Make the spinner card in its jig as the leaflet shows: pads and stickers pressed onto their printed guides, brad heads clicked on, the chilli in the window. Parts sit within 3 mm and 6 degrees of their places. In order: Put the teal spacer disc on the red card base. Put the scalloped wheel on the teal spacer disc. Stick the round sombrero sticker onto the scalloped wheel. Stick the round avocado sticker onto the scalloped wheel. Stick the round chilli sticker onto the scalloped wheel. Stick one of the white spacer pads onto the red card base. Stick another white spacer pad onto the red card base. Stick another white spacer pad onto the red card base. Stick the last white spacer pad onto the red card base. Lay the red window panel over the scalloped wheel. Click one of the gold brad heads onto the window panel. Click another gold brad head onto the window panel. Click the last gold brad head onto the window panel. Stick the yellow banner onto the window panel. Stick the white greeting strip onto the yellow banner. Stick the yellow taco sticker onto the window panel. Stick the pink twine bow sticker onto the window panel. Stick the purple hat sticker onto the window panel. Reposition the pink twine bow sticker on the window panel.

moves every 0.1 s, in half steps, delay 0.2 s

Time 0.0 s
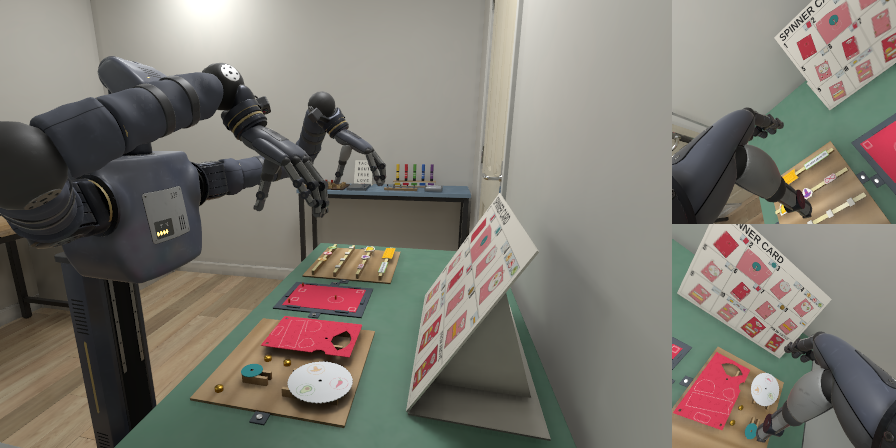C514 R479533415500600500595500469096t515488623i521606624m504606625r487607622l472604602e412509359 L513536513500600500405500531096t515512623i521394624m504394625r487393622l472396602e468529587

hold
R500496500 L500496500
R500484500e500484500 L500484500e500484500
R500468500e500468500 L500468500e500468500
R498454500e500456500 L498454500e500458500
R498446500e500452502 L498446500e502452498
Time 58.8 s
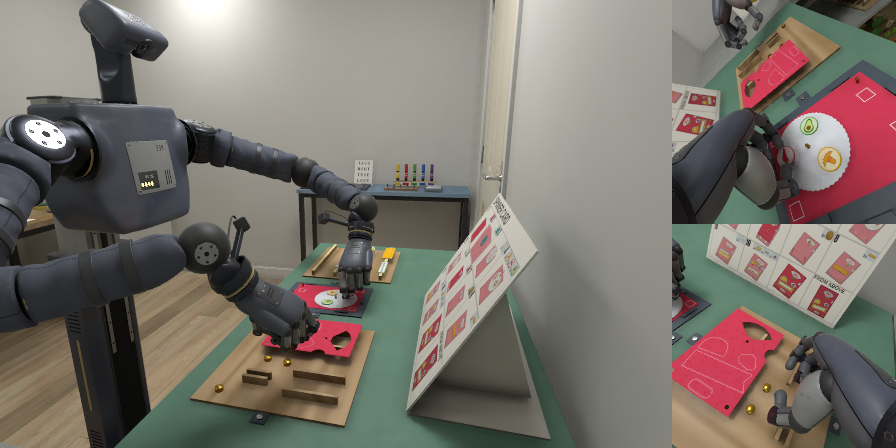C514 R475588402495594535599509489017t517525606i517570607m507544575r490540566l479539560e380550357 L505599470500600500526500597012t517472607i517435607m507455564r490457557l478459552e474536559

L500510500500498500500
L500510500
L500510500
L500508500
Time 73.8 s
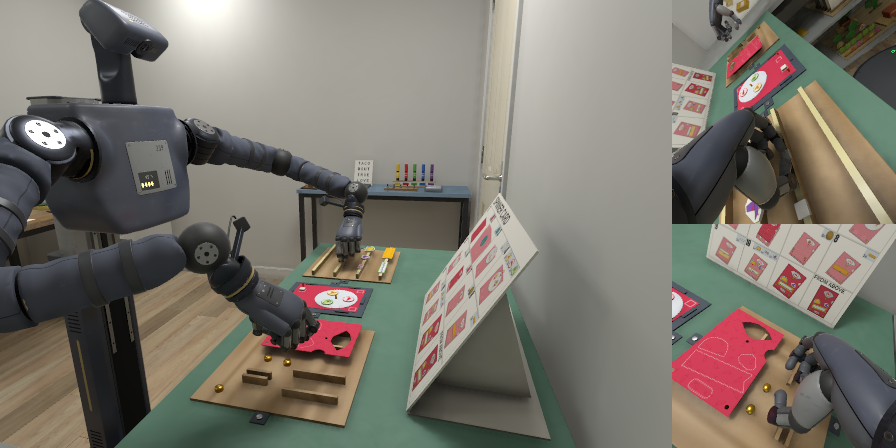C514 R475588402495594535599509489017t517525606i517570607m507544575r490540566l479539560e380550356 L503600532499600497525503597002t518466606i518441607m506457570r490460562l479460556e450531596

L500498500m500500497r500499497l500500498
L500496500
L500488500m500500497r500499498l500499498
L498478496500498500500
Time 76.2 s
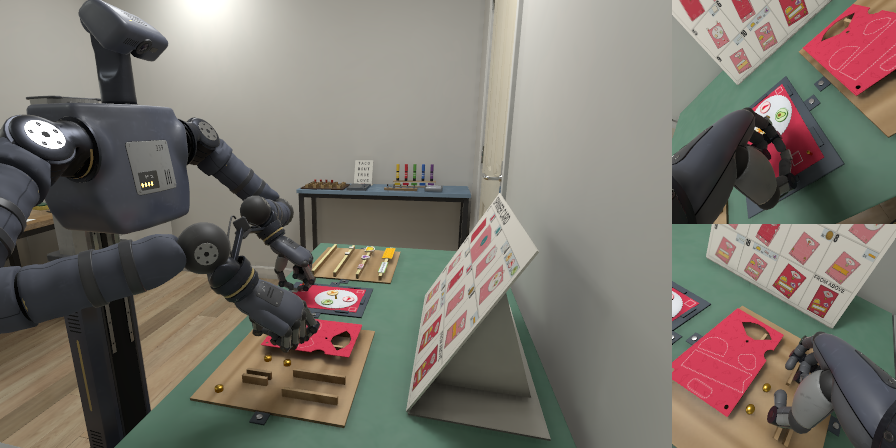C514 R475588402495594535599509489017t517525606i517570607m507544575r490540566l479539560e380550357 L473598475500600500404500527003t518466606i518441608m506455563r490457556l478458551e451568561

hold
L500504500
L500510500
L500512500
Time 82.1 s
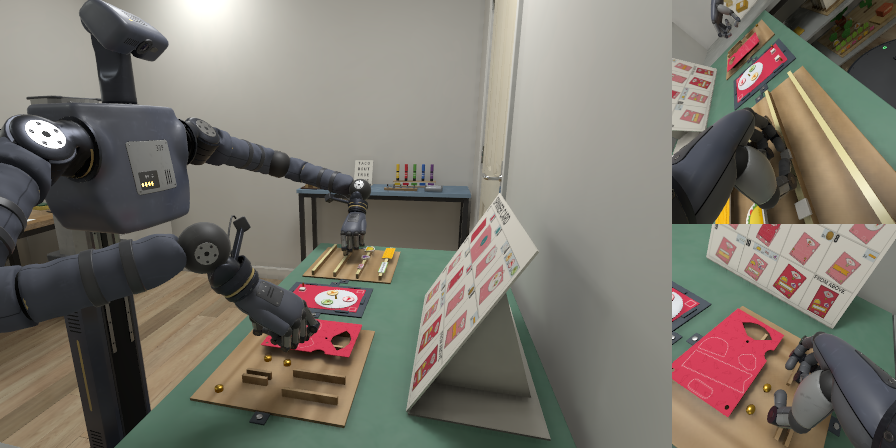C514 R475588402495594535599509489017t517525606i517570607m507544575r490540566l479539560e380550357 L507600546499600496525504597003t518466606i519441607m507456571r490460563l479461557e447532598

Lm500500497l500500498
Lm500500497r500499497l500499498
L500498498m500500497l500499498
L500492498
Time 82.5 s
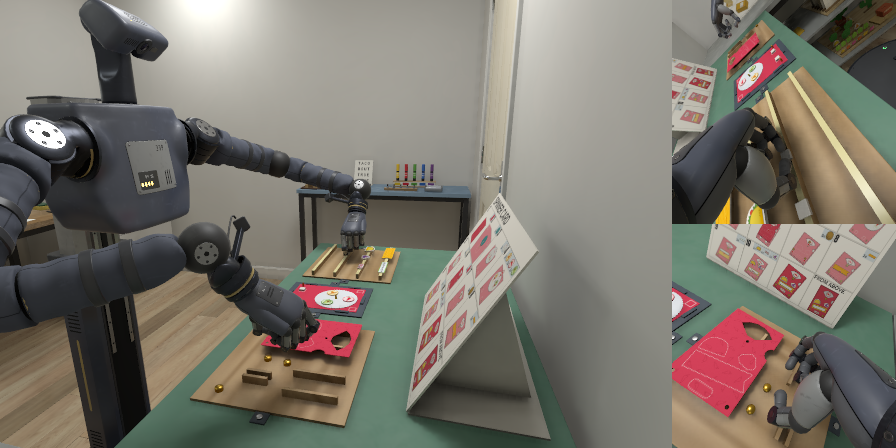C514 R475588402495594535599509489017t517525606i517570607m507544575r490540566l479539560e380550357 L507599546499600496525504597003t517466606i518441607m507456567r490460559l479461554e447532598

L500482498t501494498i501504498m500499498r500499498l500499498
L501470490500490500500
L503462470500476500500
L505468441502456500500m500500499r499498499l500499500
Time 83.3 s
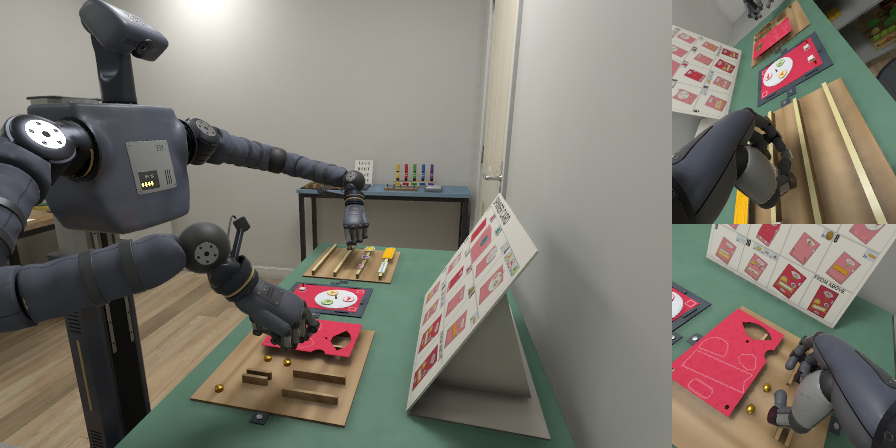C514 R475588402495594535599509489017t517525606i517570607m507544575r490540566l479539560e380550357 L508592534500600498496502600003t518466607i519441607m507455563r490457556l478458551e445529600

L506500415500440500500
L507500417500442500500e525538468
L507500419500442500500e524564454
L508504415502436500500e530580433
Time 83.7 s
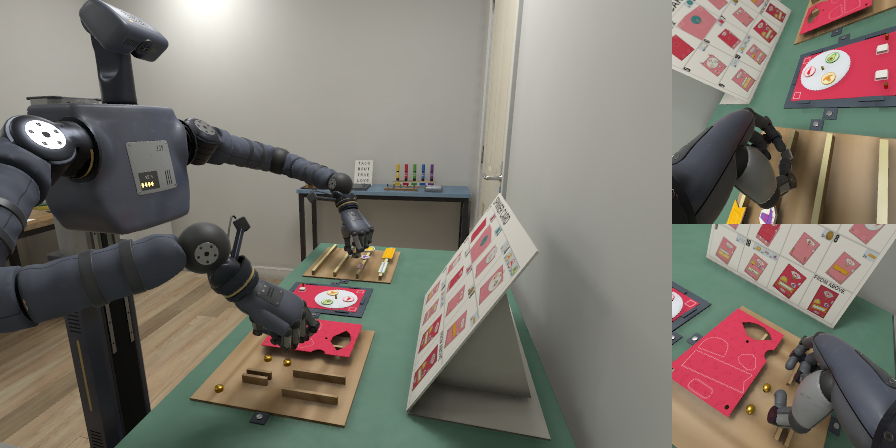C514 R475588402495594535599509489017t517525606i517570607m507544575r490540566l479539560e380550356 L510592516500600499451501587003t518466607i519441607m507455563r490457556l478458551e449530597

L511510405502426500500
L512520407500430500500
L509530423500442500500
L505532447502460500500
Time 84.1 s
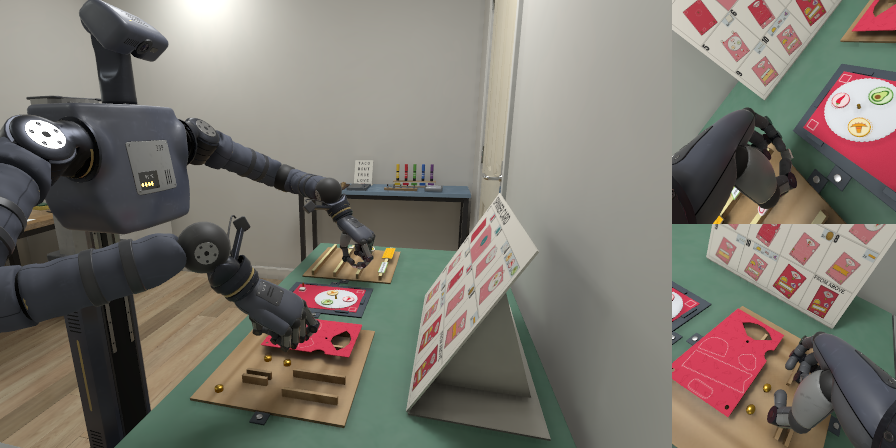C514 R475588402495594535599509489017t517525606i517570607m507544575r490540566l479539560e380550356 L511592497500600500417500556003t518466607i519441607m507455563r490457556l478458551e456545583

L503526470502474498500
L501516486
L500508496500496500500
hold
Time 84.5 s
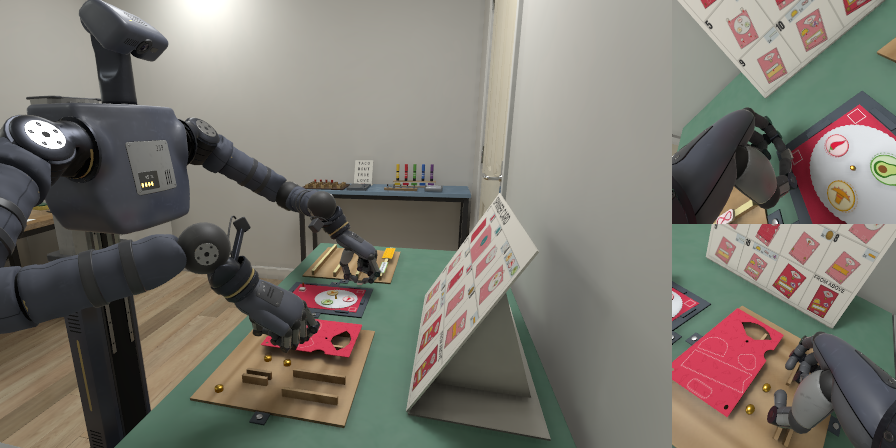C514 R475588402495594535599509489017t517525606i517570607m507544575r490540566l479539560e380550357 L513598484500600500404500527003t518466607i519441607m507455563r490457556l478458551e460556567

hold
L500500500
L500504500
L502510502
L502512502
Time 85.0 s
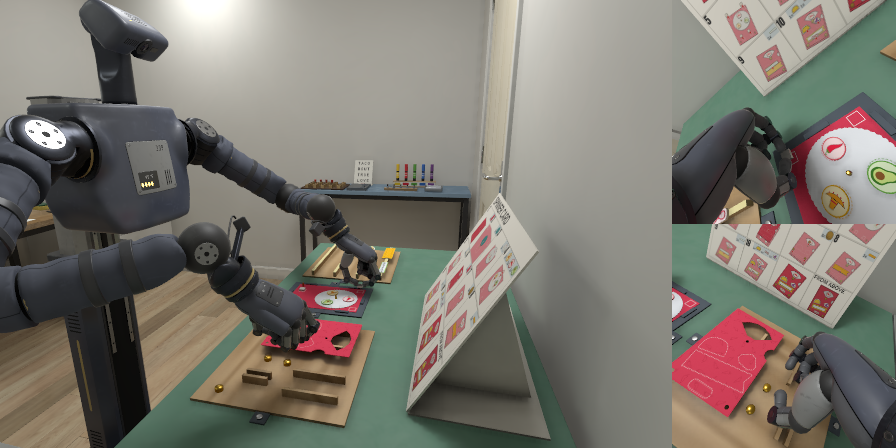C514 R475588402495594535599509489017t517525606i517570607m507544575r490540566l479539560e380550357 L513599484500600500403500525003t518466607i519441607m507455563r490457556l478458551e460557566

L500510500
L500510500
L500508500
L500506500
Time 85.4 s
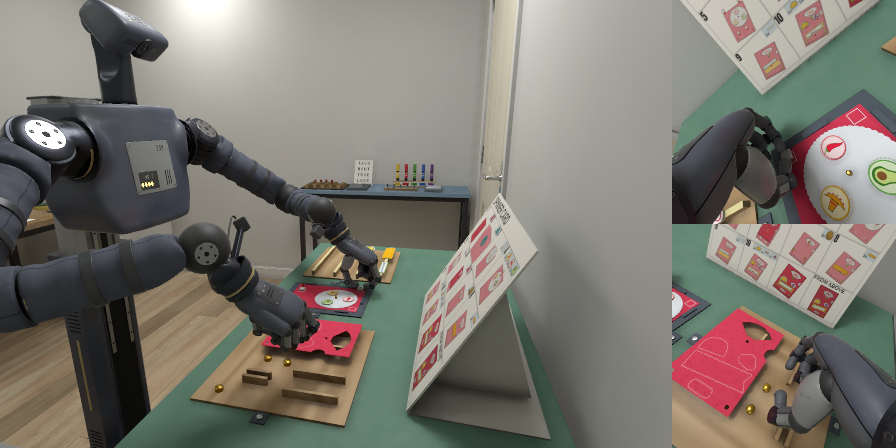C514 R475588402495594535599509489017t517525606i517570607m507544575r490540566l479539560e380550357 L513601484500600500403500525003t518466607i519441607m507455563r490457556l478458551e459557566

L498506500
L498508500
L500508500t500496498
L500504500t500499500i500501500
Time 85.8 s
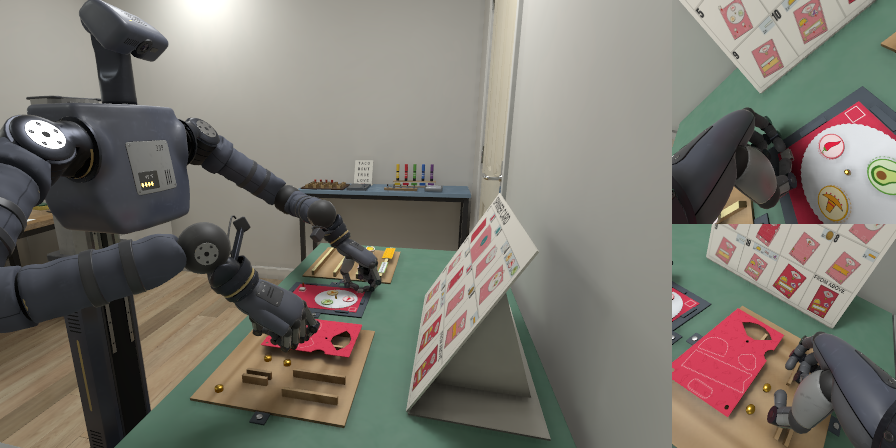C514 R475588402495594535599509489017t517525606i517570607m507544575r490540566l479539560e380550357 L513603484500600500403500525003t518466607i519441607m507455563r490457556l478458551e459558566

L502500500t500501500i500499500
L502498500
hold
hold
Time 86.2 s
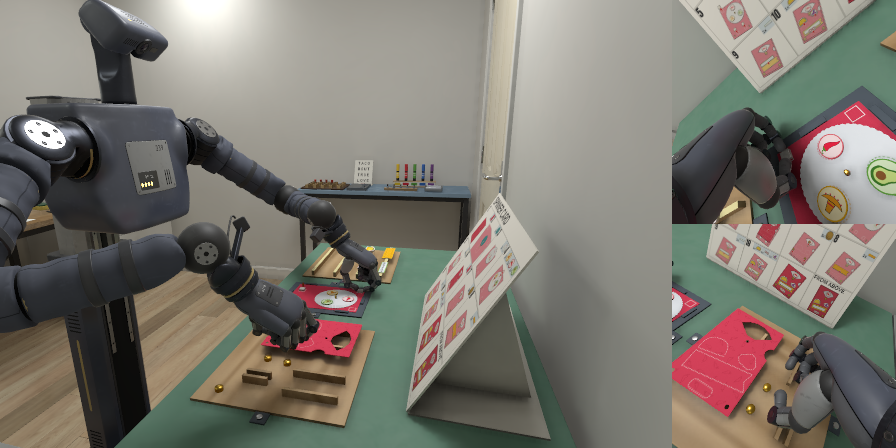C514 R475588402495594535599509489017t517525606i517570607m507544575r490540566l479539560e380550357 L513603484500600500403500525003t518466606i519441607m507455563r490457556l478458551e459558566

L500488500t500502500i500498500
L500474502500502500500
L499458512500508500500m500501504r500502504l501502502
L499448530500516500500m500501506r500501503l500501503
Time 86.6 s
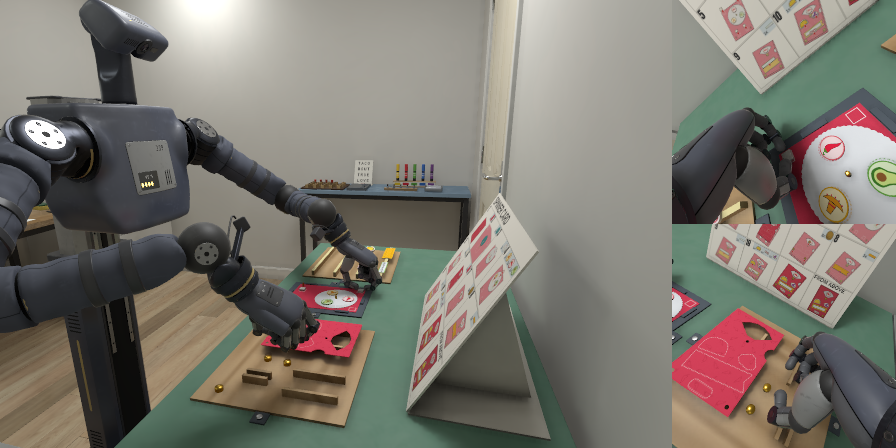C514 R475588402495594535599509489017t517525606i517570607m507544575r490540566l479539560e380550357 L513602484500600500403500525004t518467606i519439607m507455563r490457556l478458551e459558566

L498456562500536500500t500501500i499499500r500502507l501502505
L497474595500554500500i499499501m500500506r500500504l500501503
L495490617498566500500m500500506r500500504
L493496621498570500500r500500502l500500502e448404609
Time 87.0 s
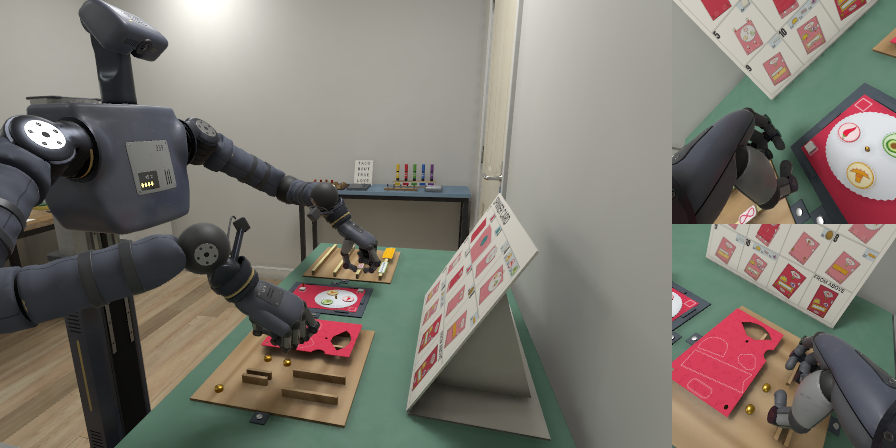C514 R475588402495593535599509489017t517525606i517570607m507544575r490540566l479539560e380550357 L513593490500600500408500539006t518468606i518438607m507456568r490458560l478460554e459551575

L494498613498564498500r500500502e453412583
L497498603498558498500r500500502
L499500599498556500500l501500502
L499502599498556500500r500501501
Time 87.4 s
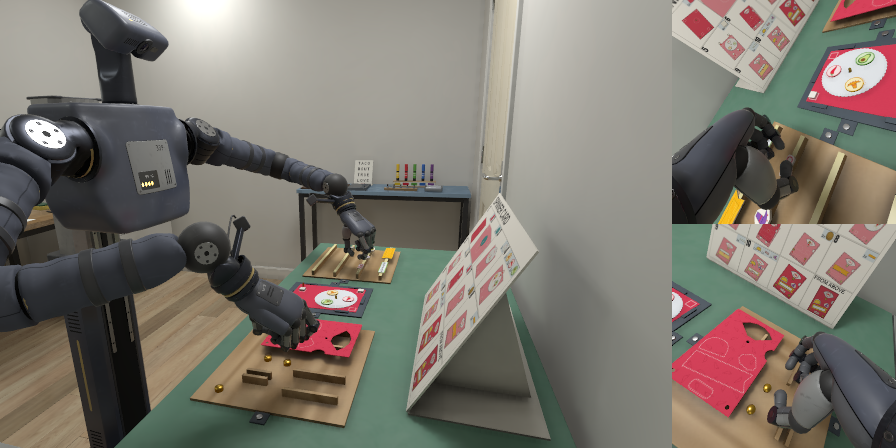C514 R475587402495594535599509489017t517525606i517570607m507544575r490540566l479539560e380550357 L512591515501600500436501577007t518469606i518437608m507456573r490459564l478460557e448533597

L497500599498556500500r500501501
L495502603498560500500l500501501
L494502607498564500500
L495506599498560500500
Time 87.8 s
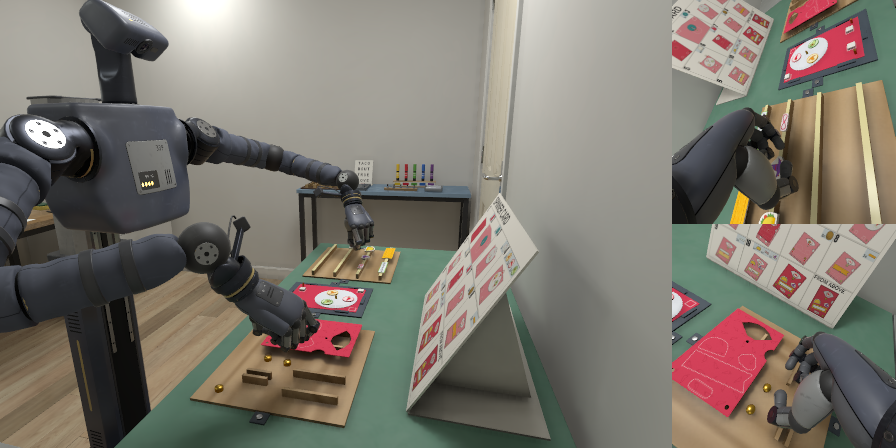C514 R475588402495594535599509489017t517525606i517570607m507544575r490540566l479539560e380550357 L511591539501600498477502597007t518469606i518437608m507456574r490459566l479460559e442527603

L495512583498550500500
L497514558500538502500
L497514538502526502500
L498510520502514500500
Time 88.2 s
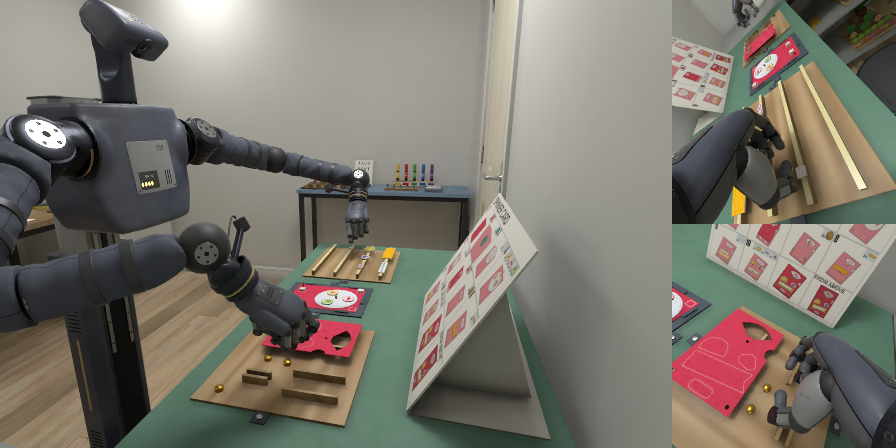C514 R475588402495594535599509489017t517525606i517570607m507544575r490540566l479539560e380550357 L510593558500600496516504599007t518469606i518437608m507456574r490460566l478461560e443529602

hold
hold
hold
hold
L502506496
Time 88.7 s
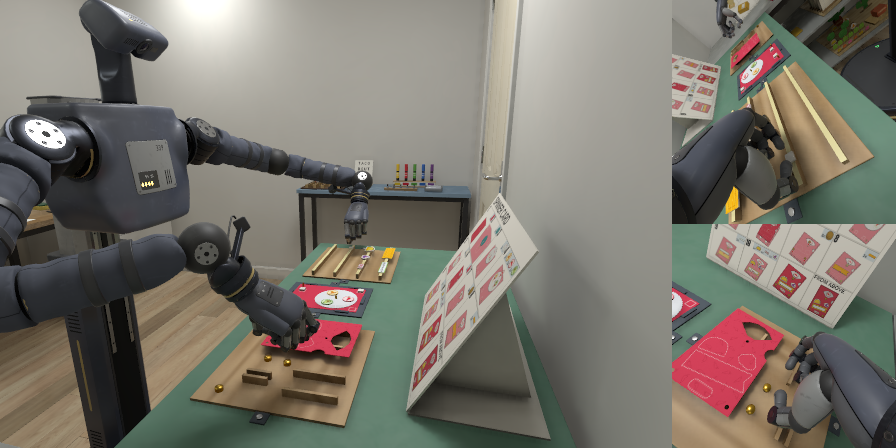C514 R475588402495594535599509489017t517525606i517570607m507544575r490540566l479539560e380550357 L510595562499600496525504597007t518469606i518437608m507456574r490460566l478461560e445530600

L503512494
L503516494
L501516494
L502512496
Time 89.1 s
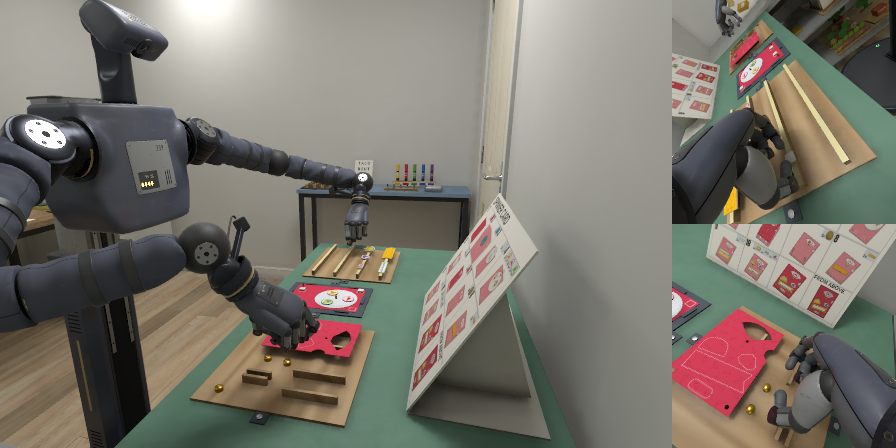C514 R475588402495594535599509489017t517525606i517570607m507544575r490540566l479539560e380550357 L510596561499600496525504597007t518469606i518437608m507456574r490460566l478461560e446531599

L502510498t500496500i501505500
L500508500t500498500i501502499
L500506500t500496499i501504498m500500498r500500498l501499498
Lt500499500i500501500m500500501r500500501l501500500
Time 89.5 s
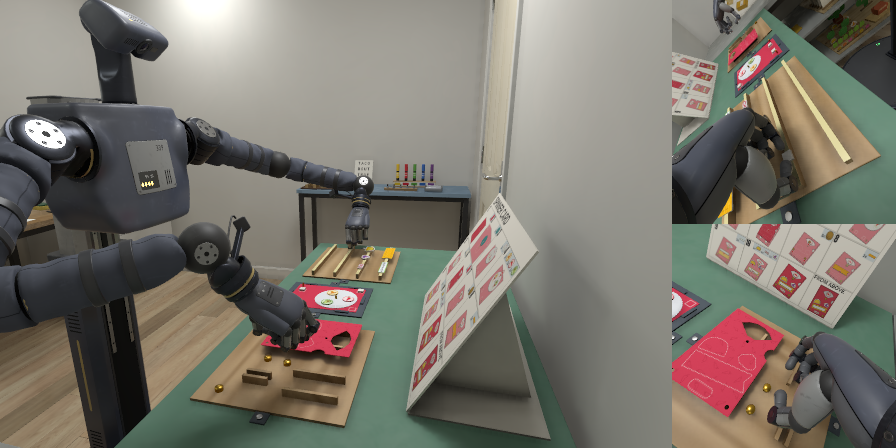C514 R475588402495594535599509489017t517525606i517570607m507544575r490540566l479539560e380550357 L511599561499600497525503597005t518467606i518439608m507456574r490460566l478461560e447533598

Lt500500499i500503499m499500500r500500499l501500499
Lt500498499i500504499m500500498r500500498l500500498
Li500503499
Lt500496499i501504499m500500497r500500497l501500497
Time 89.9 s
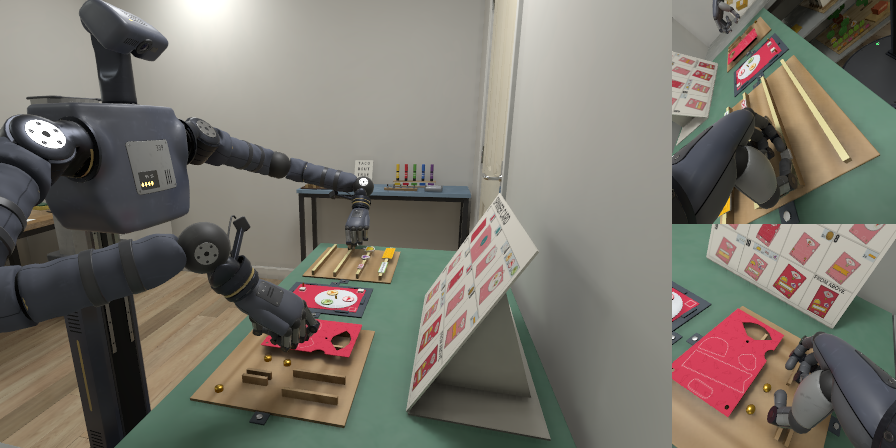C514 R475588402495594535599509489017t517525606i517570607m507544575r490540566l479539560e380550357 L511599561499600497525504597003t518466606i519441607m506456574r490460566l479461559e447533598

Lt500495498i501505498m500500497r500500497l501499498
Lm500500497l501499498
Lt500494498i501506498m500500497r500500497l500500498
Lm500500497l500500498
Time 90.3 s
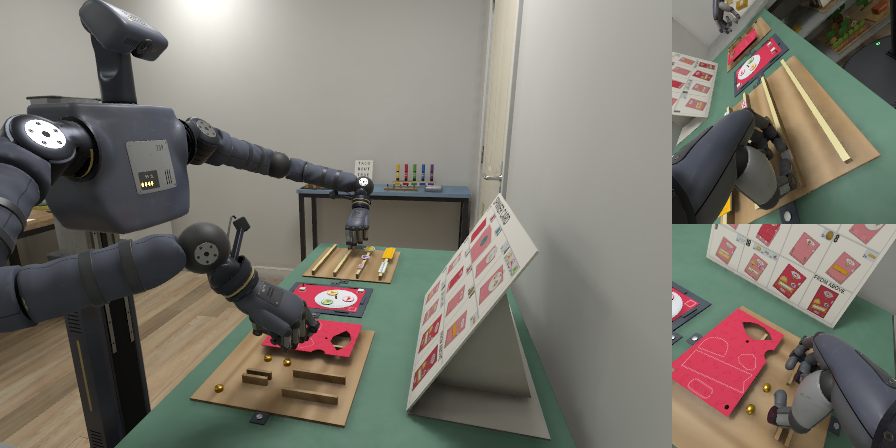C514 R475588402495594535599509489017t517525606i517570607m507544575r490540566l479539560e380550357 L511599561499600497525504597002t518466606i519442608m506456569r490460561l479460555e447533598

L500500500m500500497r500499497l500500498
L500498500
L500488500m500500497r500499498l500499498
L500478496
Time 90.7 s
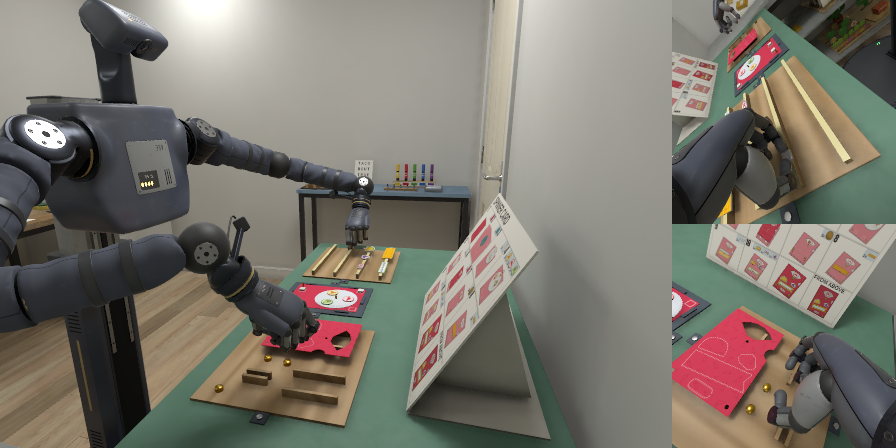C514 R475588402495594535599509489017t517525606i517570607m507544575r490540566l479539560e380550357 L511599561499600497525503597002t518466607i519442608m506456566r490459559l479460553e447533598

L498466480500492500500t500496498i500505497m500499498r500499498
L498464460500482500500i500504497l500499499
L498472430500468500500m500499500r499498499l500499500
L495486404500458500500m500500501r499499500e489482513
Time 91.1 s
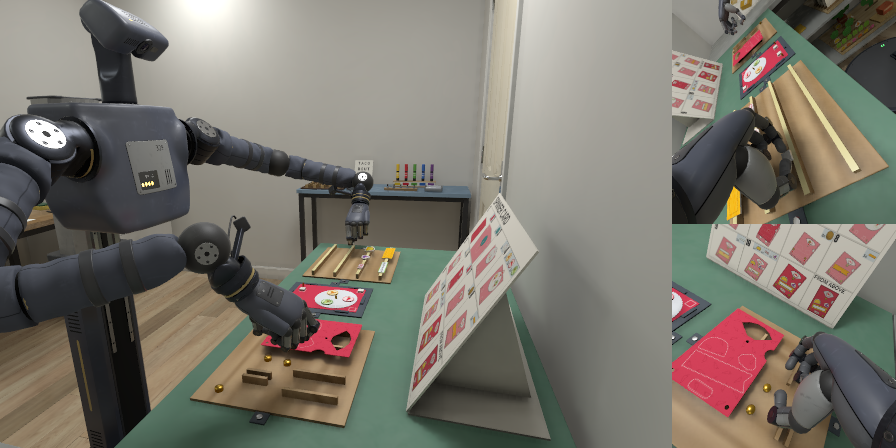C514 R475588402495594535599509489017t517525606i517570607m507544575r490540566l479539560e380550357 L511594558500600497521503598003t518467607i518442608m506456563r490458557l478459551e446531599

L494496388500450500500
L495500380500446500500t501494497i501505497
L495500380502446500500
L495500380502446500500i501506497m500500499
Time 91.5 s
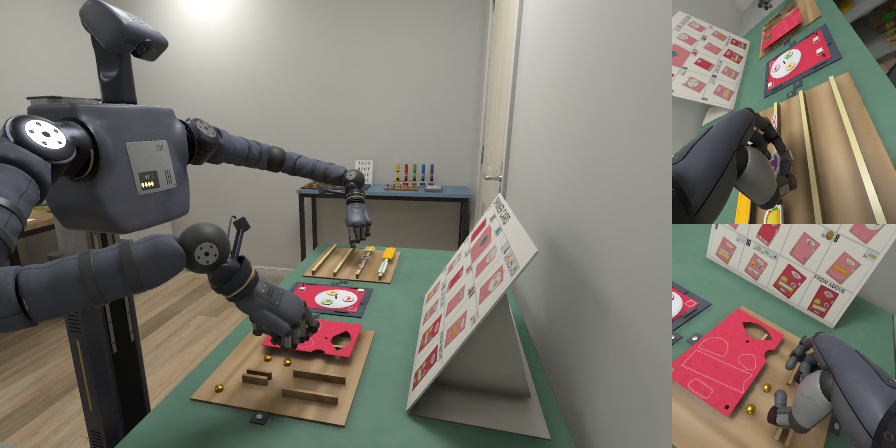C514 R475588402495594535599509489017t517525606i517570607m507544575r490540566l479539560e380550357 L510591537500600498489502599003t518467607i518442608m506455564r489457556l478458551e444528602

L495500380500446500500
L495500380498448500500l500500499e534552453
L495498380500446500500e538570434
L497500380500444500500e545572416
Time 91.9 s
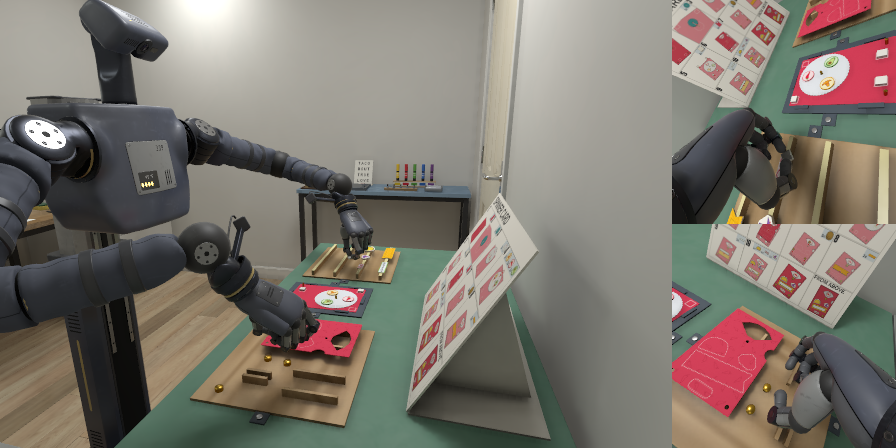C514 R475588402495594535599509489017t517525606i517570607m507544575r490540566l479539560e380550357 L509592512500600499452501588003t518467607i518442607m506455563r489457556l478458551e449532597

L499498378500442498500
L497500378502442500500
L497504382502446500500
L498514392502450500500
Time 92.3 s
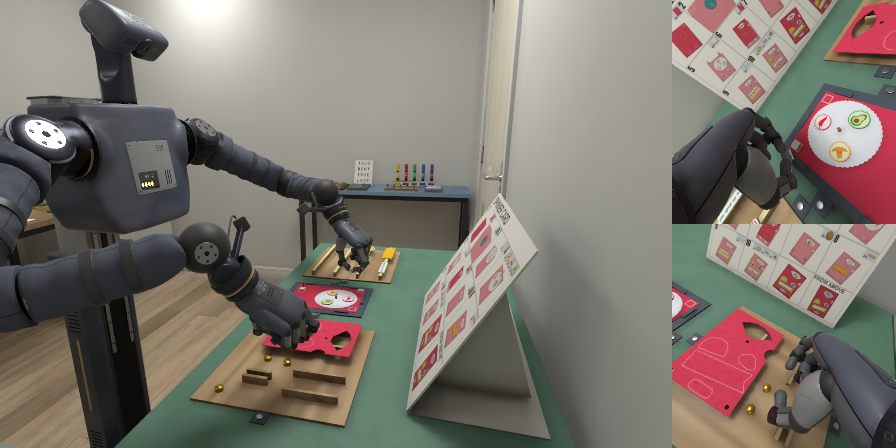C514 R475588402495594535599509489017t517525606i517570607m507544575r490540566l479539560e380550357 L508591486500600499422501562003t518467607i518442608m506455563r489457556l478458551e458547580

L496526412500460500500
L496532434500470500500
L498530460502480500500
L500524476502488500500
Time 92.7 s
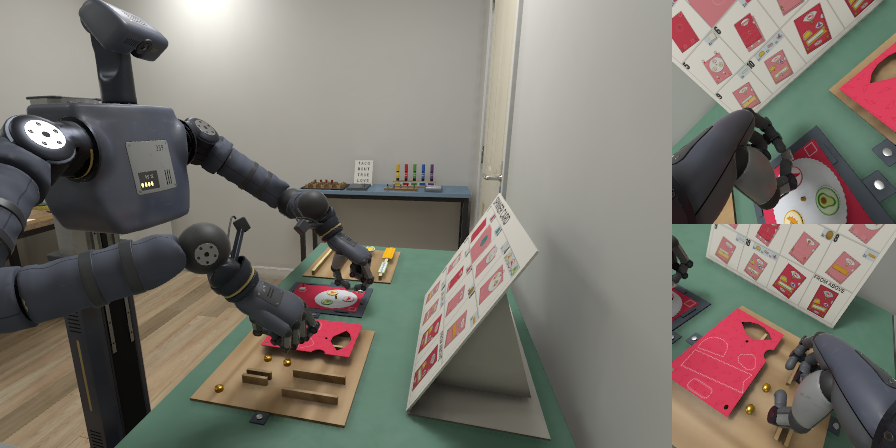C514 R475588402495594535599509489017t517525606i517570607m507544575r490540566l479539560e380550357 L507595464500600500406500533003t518467607i518442608m506455563r489457556l478458551e464559553

L499514488500494500500
hold
hold
hold
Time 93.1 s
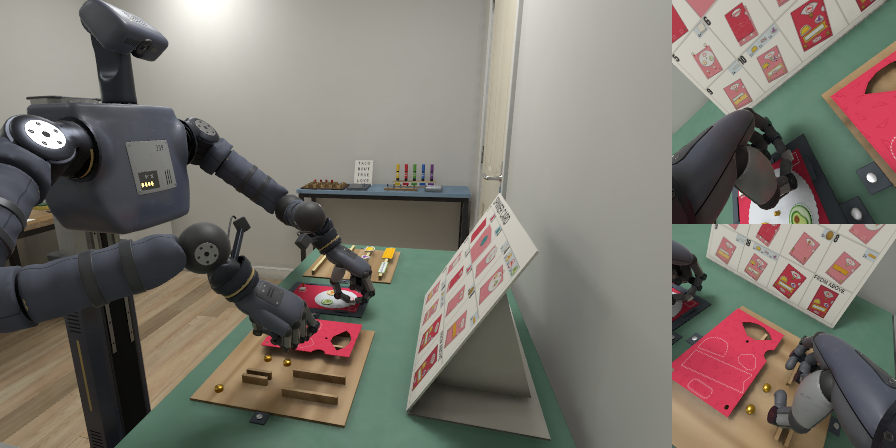C514 R475588402495594535599509489017t517525606i517570607m507544575r490540566l479539560e380550357 L507599459500600500403500525003t518467607i518442608m506455563r489457556l478458551e463562544

L502506502
L502510502e502498504
L500512500e502498504
L500510500
L500508500
